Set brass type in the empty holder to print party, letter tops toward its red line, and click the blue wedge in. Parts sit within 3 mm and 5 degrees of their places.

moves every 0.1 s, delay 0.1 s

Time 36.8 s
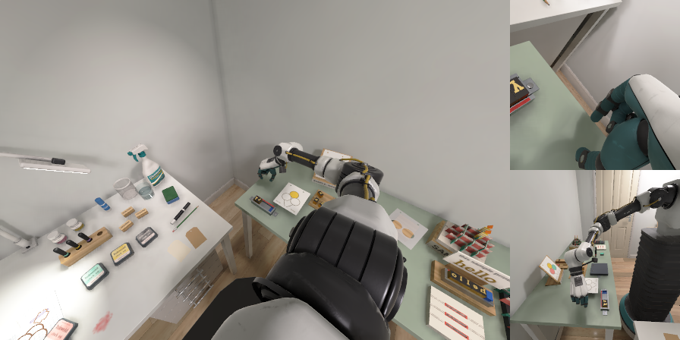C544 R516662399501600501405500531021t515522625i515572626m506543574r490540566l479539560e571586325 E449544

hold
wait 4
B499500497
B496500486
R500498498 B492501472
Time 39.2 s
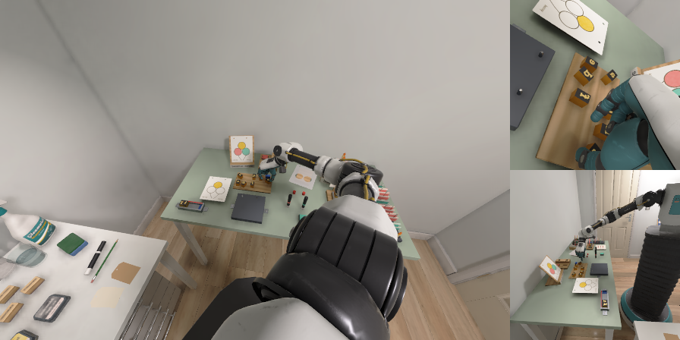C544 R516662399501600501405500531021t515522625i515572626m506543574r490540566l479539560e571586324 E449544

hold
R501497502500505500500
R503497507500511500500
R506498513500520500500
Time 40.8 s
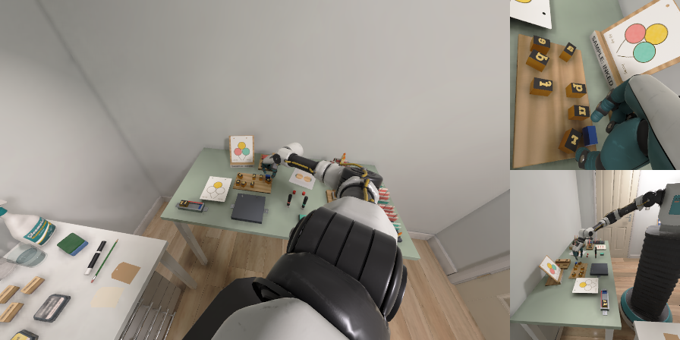C544 R519663408500600500425500566021t515522625i515572626m506543574r490540566l479539560e571589323 E449544

R499525499
R499523499
R499515498500499499500
R499507498
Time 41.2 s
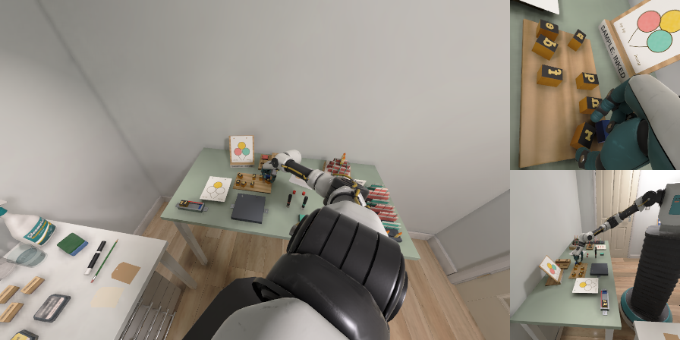C544 R519673408500600500425500566021t515522625i515572626m506543574r490540566l479539560e564599321 E449544

hold
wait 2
Rt500505500i500494500
hold
Rt500505500i500494500
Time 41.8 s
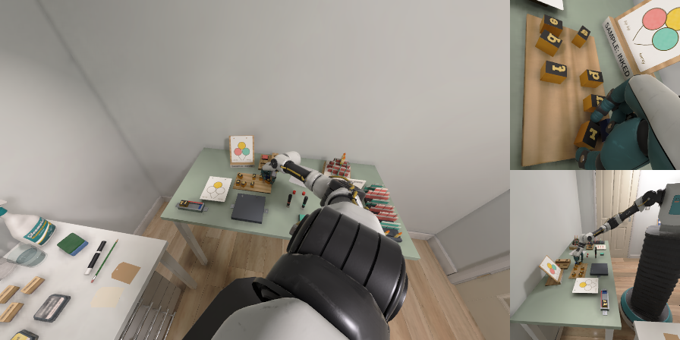C544 R519674408500600500425500566017t516524625i515569626m506543574r490540566l479539560e563600321 E449544

Rt499505500i500494500
Rt499502499i500496499
Rt500507498i501492498m500500499r500500499l500501499
Rt502512496i502488496m500500497r500500497l501500497
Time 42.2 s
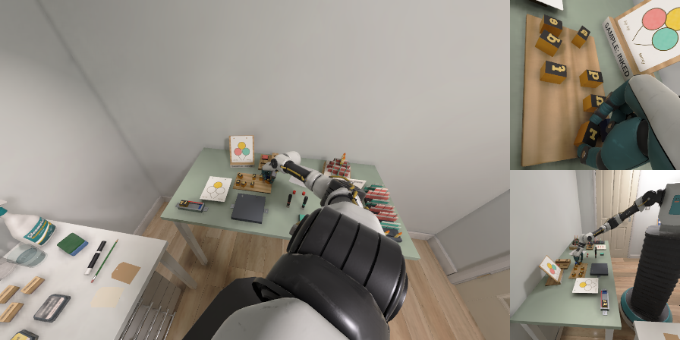C544 R519674408500600500425500566014t515526625i515566626m506543574r490540566l479539560e563600321 E449544

Rt502514496i502488496
R500493499i502487496m500500497r500500497l501500497
R500484499m500500497r500500497l501500497
R495475497500503500500t501513497m500500497
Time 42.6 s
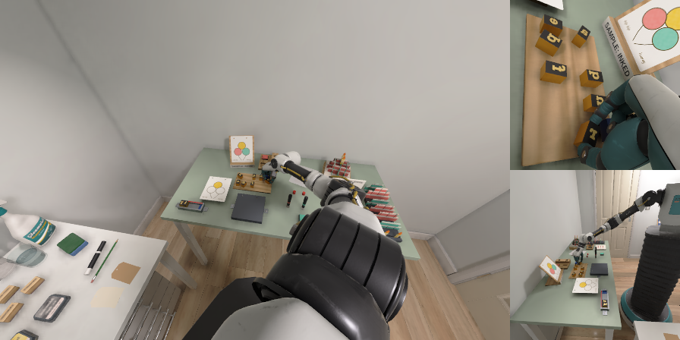C544 R519674408500600500425500566012t516527624i516565625m506543571r490540563l479539557e564600321 E449544

R486467493500509500500m500500497r500500497l500500498
R474471487500515500500m500500497r500500497l500500498
R464482483500519500500
R459493481500523501500m500500497r499501498l500501498
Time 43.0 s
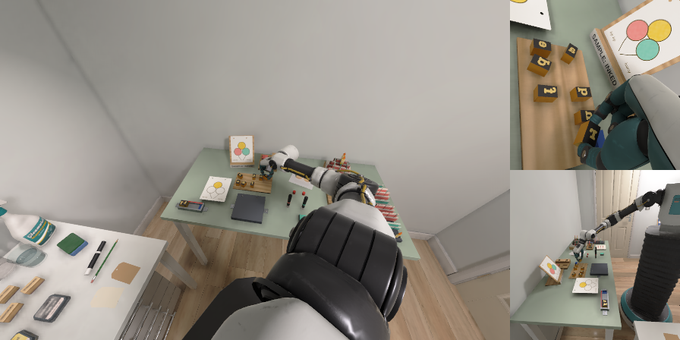C544 R512663405501600500435500576012t516527624i516565625m506544567r491540559l479539553e569596319 E449544

R455497481500526501500
R448498478500530500500
R442498476500534500500m500501498r500501499l500501499
R439497475501536500500
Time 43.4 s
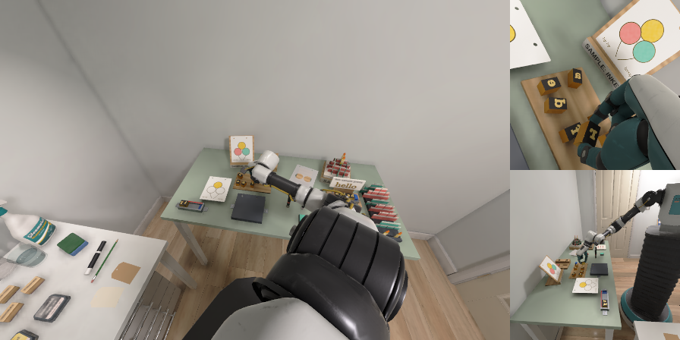C544 R497662398500600499462500592012t516527624i516565625m506544564r490541557l479540552e557612313 E449544

R437498473500536499500
R436499472500536499500m500501499r500501499l500501499
R438499473500536499500
R450499478500529499500
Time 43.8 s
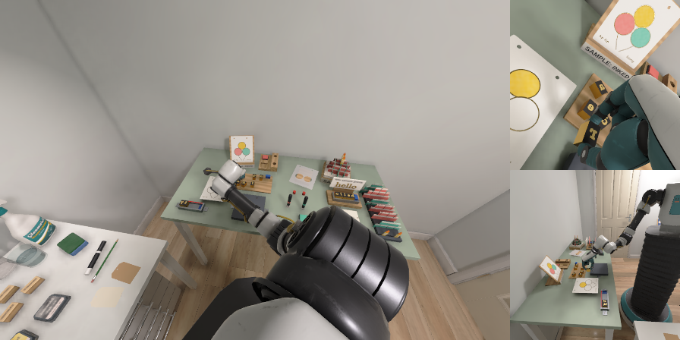C544 R469662386499600500518500598013t516527624i516565625m506545563r490542556l478541551e511627299 E449544

R465498484500519499500
R484498491500510500500
R495498496
hold
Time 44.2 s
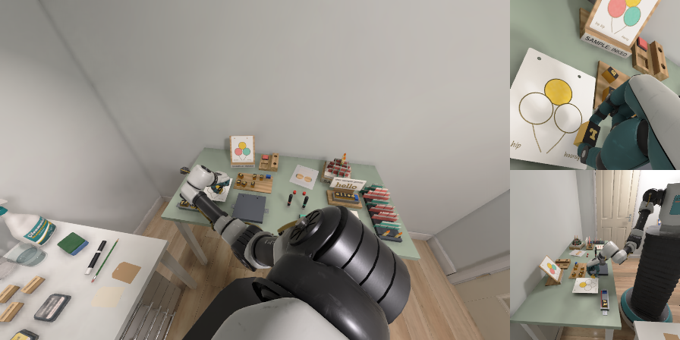C544 R458662381500600500541500591013t516527624i516565625m506545562r490542556l478542551e499625297 E449544

hold
hold
B500500504
B501499516
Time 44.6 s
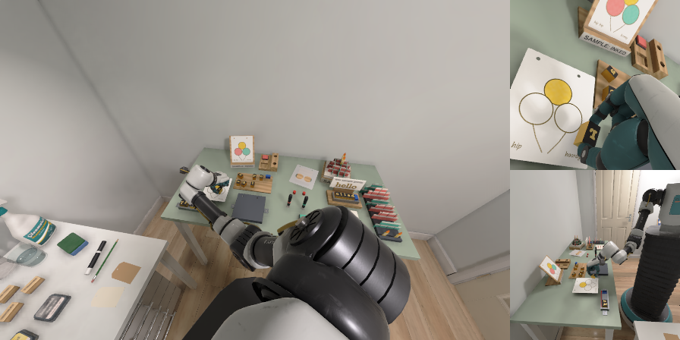C544 R457662381500600500541500591013t516527624i516565625m506545562r490542556l478542551e498625296 E449544

B502497534
B502496550
B502496557
B502495558
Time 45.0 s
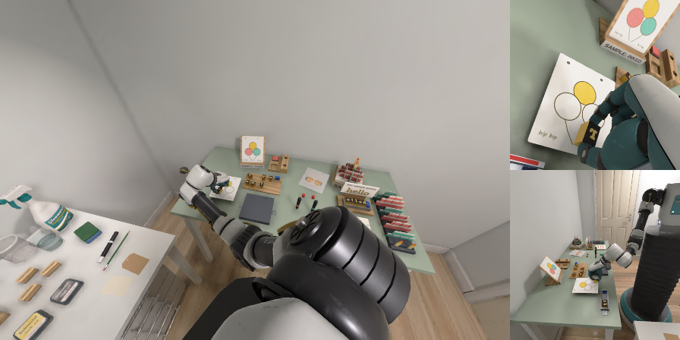C544 R457662381499600500541500591013t516527624i516565625m506545562r490542556l478542551e498625297 E449544

B502496551
B502497538
B501499519
hold
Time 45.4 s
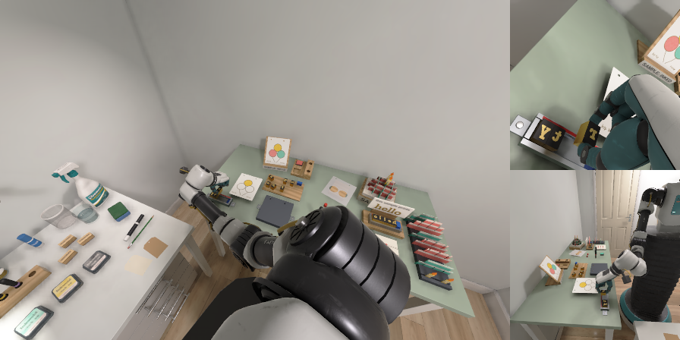C544 R457662381500600500541500591013t516527624i516565625m506545562r490542556l478542551e498625296 E449544

hold
hold
hold
hold
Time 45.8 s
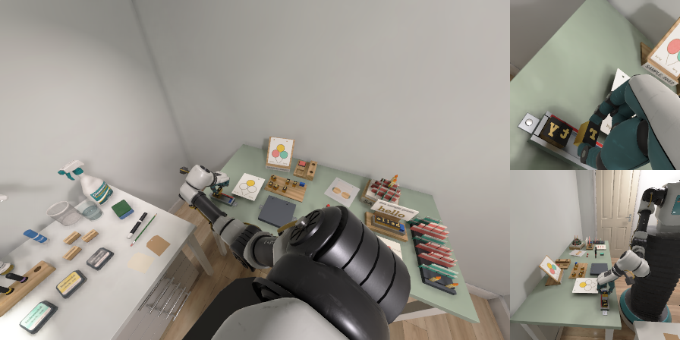C544 R457662381500600500541500591013t516527624i516565625m506545562r490542556l478542551e498625297 E449544

hold
hold
hold
R502506497
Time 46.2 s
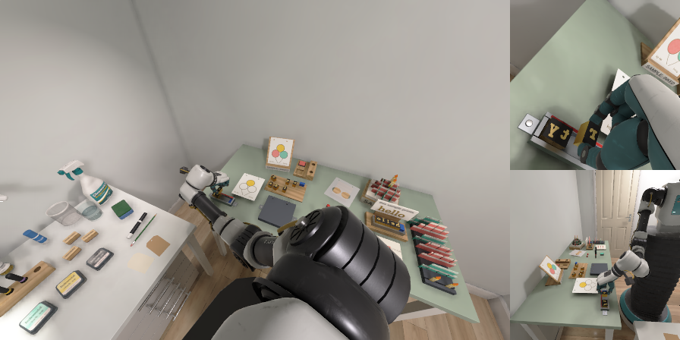C544 R457662381500600500541500591013t516527624i516565625m506545562r490542556l478542551e498625297 E449544

R504514496
R503519496
R501517498
R500511499
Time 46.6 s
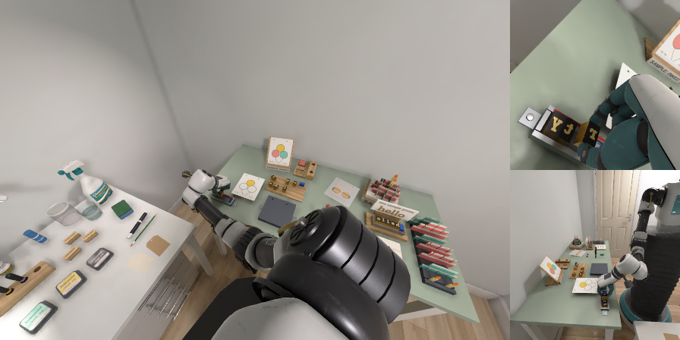C544 R458669381500600500541500591013t516527624i516565625m506545562r490542556l478542551e499626295 E449544

R500503499t502513497r500501500
hold
hold
hold
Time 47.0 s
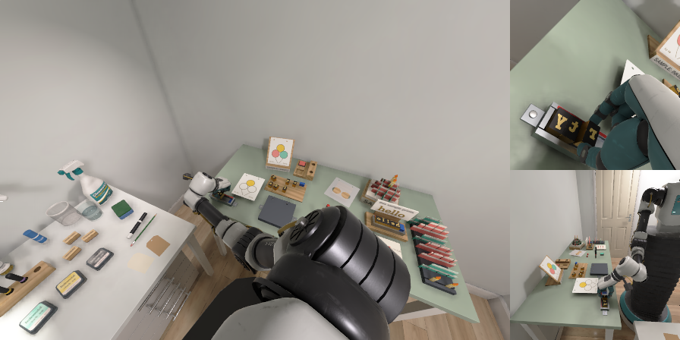C544 R458670381500600500541500591013t516527624i516565625m506545562r490543556l478542550e499626295 E449544

hold
R501498499
hold
R501497499
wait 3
R500500499
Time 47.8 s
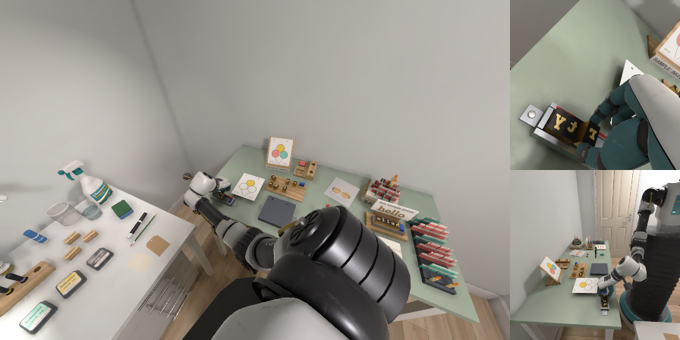C544 R458670381500600500541500591013t516527624i516565625m506545562r490543556l478542550e500626295 E449544

R499502499
R498503499500500499500
R498503499
R499503499
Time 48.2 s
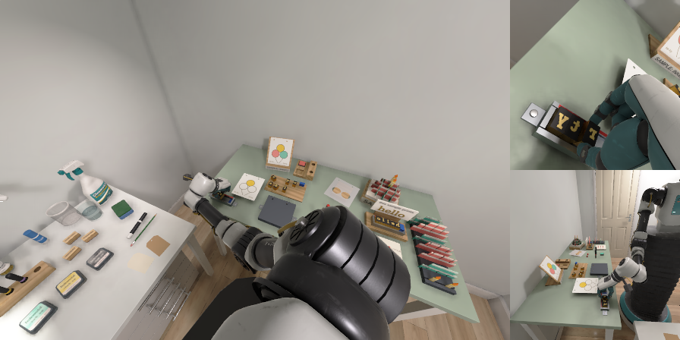C544 R458672381500600500541500591013t516527624i516565625m506545562r490543556l478542550e499625295 E449544

R499503499
R499503499
hold
hold
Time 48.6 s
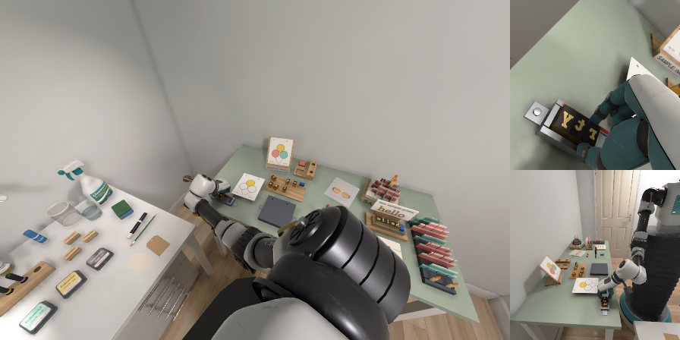C544 R458674381501600500541500591013t516527624i515565625m506545562r490543556l478542550e498625296 E449544

Rt501509498i501491498
Rt500503499i500497499
Rt500499500i500501500
Rt500497500i500503500
Rt500496500i500504500
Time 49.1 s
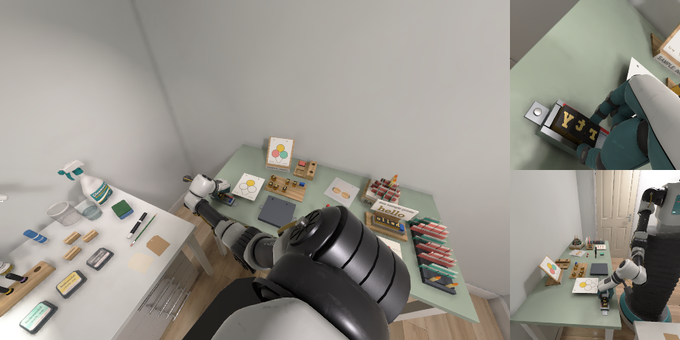C544 R458674381501600500541500591016t516525624i515566625m506545562r490543556l478542550e498625296 E449544

hold
Ri500503500
Ri500503500
R501498499
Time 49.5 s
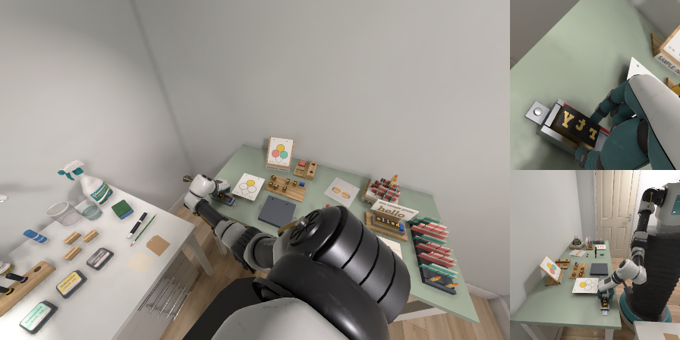C544 R458674381501600500541500591020t516522624i515569625m506545562r490543556l478542550e498625296 E449544

R501491499m500499505r500500503l500499503
R502482500500499500500m500498507r500499504
R510473503500496500500m500499508r500498507l501498506
R521470509500491500500t499500500m500499507l500499503
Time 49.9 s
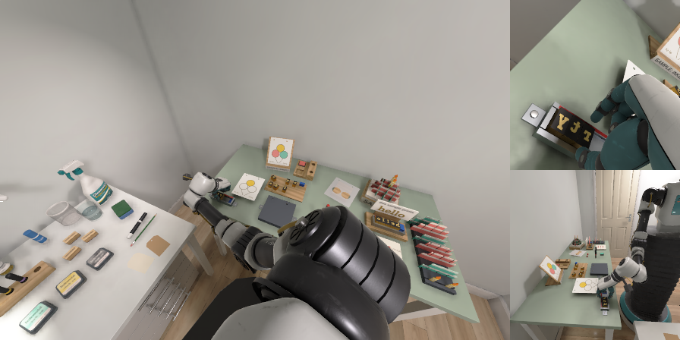C544 R458670381500600500540500592020t516522624i515571625m506544568r490542559l478541553e499625296 E449544

R538479516500484500500m500500505r499500503
R552489523500478501500m500500502r500500502l500500502
R562496527500473501500m500500501r500500502
R562497527500472500500m500500501
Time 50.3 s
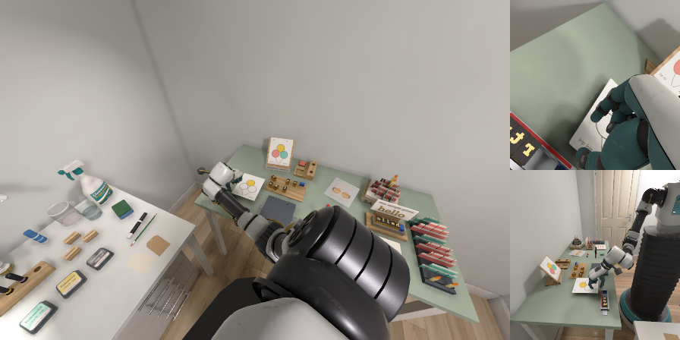C544 R478663390500600500512500599020t515522624i515571625m506543573r490541564l478540557e525627303 E449544

R563498527500472500500l500500502
R562498527500472501500r500499501
R562498527500472501500l501500501
R561498527500472501500
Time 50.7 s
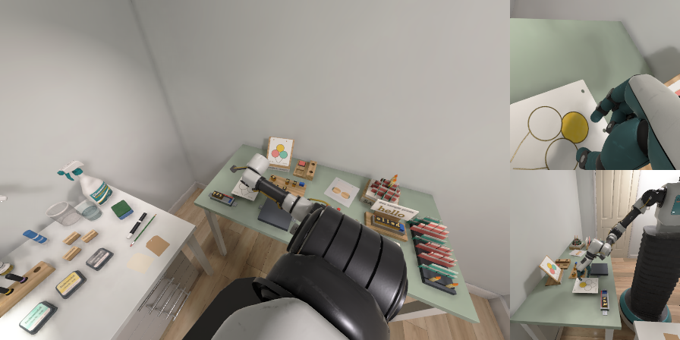C544 R500663400500600500477500597020t515522624i515571625m506543574r490540566l478540559e551616311 E449544

R555498525500476501500l501499501
R549497522500479501500
R539497518500483500500
R528497513501487500500
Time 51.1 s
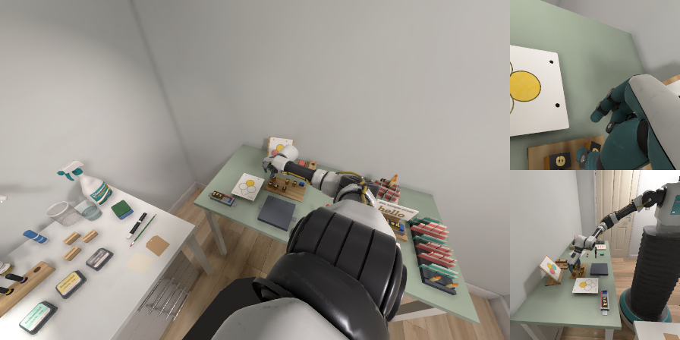C544 R521663410500600499446500584020t515522624i515571625m506543574r490540566l479539560e570594320 E449544

R516498506500492500500
R507498501500497500500
hold
hold
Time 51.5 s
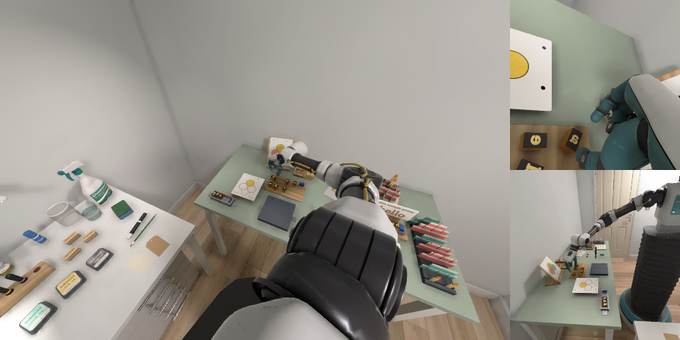C544 R527663413500600500438500579020t515522624i515571625m506543574r490540566l479539560e571589323 E449544

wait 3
R499499498
hold
hold
R499499499
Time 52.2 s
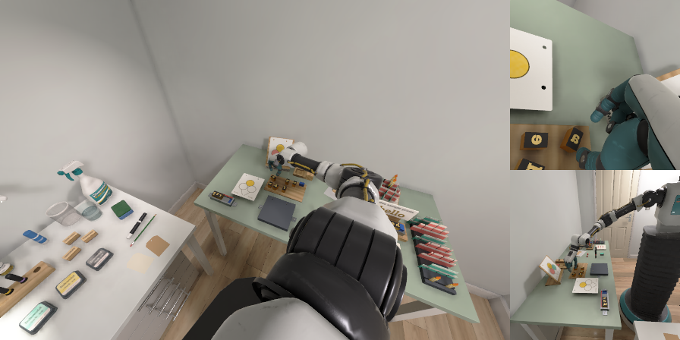C544 R527663413500600500439500579020t515522624i515571625m506543574r490540566l479539560e571589323 E449544

R498508500
R498518500501499500500
R498524499
R499524499
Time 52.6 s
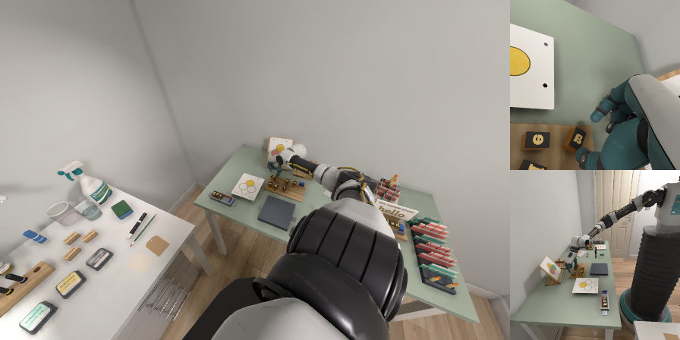C544 R527667413499600500438500579020t515522624i515571625m506543574r490540566l479539560e568594322 E449544

R499515498500500499500
hold
hold
hold
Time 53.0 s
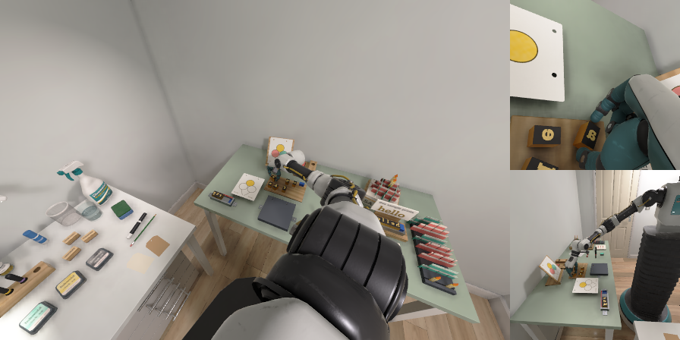C544 R527674413500600500438500578020t515522624i515571625m506543574r490540566l479539560e563599321 E449544

hold
Rt500505500i500497500
hold
hold
Rt500504500i500497500
